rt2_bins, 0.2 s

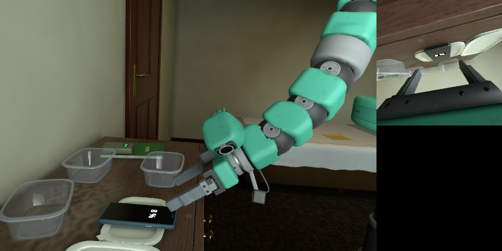R 724 386 69, 81 -1 -58, 1 100 -1, 94. Camera 686 873 310, 5 -97 -22, -100 -6 6

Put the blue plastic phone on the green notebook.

0 125 133 125 128 128 126 38
